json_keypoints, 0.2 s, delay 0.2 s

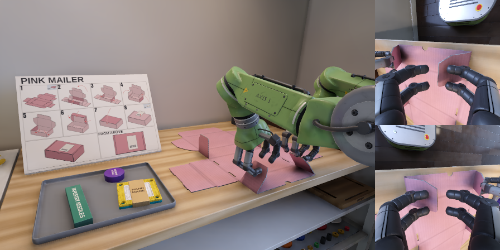R 453 -63 53, -1 45 -89, -1 89 45, 30, tips 18 -23 131, 18 23 130, -18 23 130, -18 -24 132. L 454 73 53, 0 -45 -89, -1 89 -45, 31, tips 18 24 132, 18 -23 130, -18 -23 130, -18 24 132. Base. Camera 15 547 353, 84 -45 -29, -46 -89 3
{"right": {"points": [454.1, -117.2, 159.7, 453.7, -85.0, 41.5, 453.2, -40.5, 64.1], "thumb": [18.4, -22.6, 131.4], "index": [18.4, 23.2, 130.5], "middle": [-18.4, 23.2, 130.5], "ring": [-18.4, -23.9, 132.2]}, "left": {"points": [454.3, 127.1, 160.1, 453.7, 95.6, 41.6, 454.3, 50.5, 64.4], "thumb": [18.4, 23.6, 131.6], "index": [18.4, -22.9, 130.4], "middle": [-18.4, -22.9, 130.4], "ring": [-18.4, 23.8, 131.5]}, "base": [0.0, 0.0, 0.000]}

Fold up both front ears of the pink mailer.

{"right": {"points": [452.6, -93.3, 126.2, 452.7, -60.8, 8.0, 452.2, -16.2, 30.9], "thumb": [18.4, -23.0, 131.6], "index": [18.4, 22.7, 130.3], "middle": [-18.4, 22.7, 130.3], "ring": [-18.4, -24.9, 131.1]}, "left": {"points": [452.8, 103.7, 125.6, 452.7, 71.6, 7.3, 453.2, 27.0, 30.0], "thumb": [18.4, 23.0, 130.5], "index": [18.4, -22.3, 130.6], "middle": [-18.4, -22.3, 130.6], "ring": [-18.4, 23.4, 131.0]}, "base": [0.0, 0.1, 0.000]}
